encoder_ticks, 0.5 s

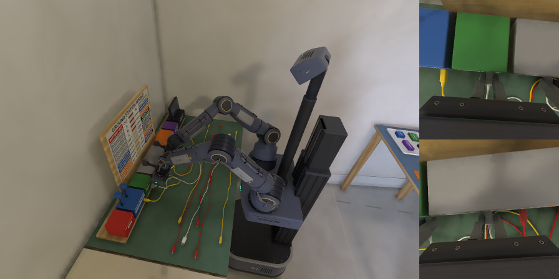R joints -24 62 11 66 -52 50 57, 633 56 51, 42 0 -91, 0 -100 0, 17. L joints -10 44 -8 84 -29 32 23, 633 183 51, 42 -1 -91, 0 -100 0, 15. Torso joints 398. Base. Camera 251 860 988, 11 -76 -65, -98 -18 4
1780,2750,2167,2799,1455,2619,2697,17,1938,2543,1961,3007,1715,2407,2309,15,398,0,0,2048

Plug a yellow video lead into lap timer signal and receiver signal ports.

1777,2738,2167,2808,1457,2623,2700,26,1933,2532,1959,3014,1714,2408,2311,26,398,0,0,2048
